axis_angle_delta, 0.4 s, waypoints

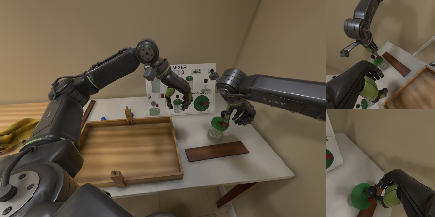R 545 -52 155, -1 1 -100, 68 -73 -1, 24, tips 16 27 126, 21 66 126, 4 66 126, -13 66 122, -27 68 109. L 437 158 225, -2 0 -100, -42 91 1, 32, tips 15 -23 124, 21 -70 125, 4 -70 125, -12 -71 122, -28 -73 109. Base. Head 28 41. Camera 98 41 523, 67 35 -66, 47 -88 0

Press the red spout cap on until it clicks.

right position: -0.2 0.1 0.5; rotation: -0.69 -0.69 -0.20 0.6; gripper: 2.3; thumb: -0.1 0.1 -0.1; index: 0.0 0.0 0.0; middle: 0.0 0.0 0.0; ring: 0.0 0.0 0.0; little: 0.0 0.0 0.0
left position: -0.2 0.1 0.1; rotation: 0.36 -0.93 0.09 0.2; gripper: 3.2; thumb: 0.0 0.0 0.0; middle: 0.0 0.0 0.0; little: 0.0 0.0 0.0
head: -0.2 0.0
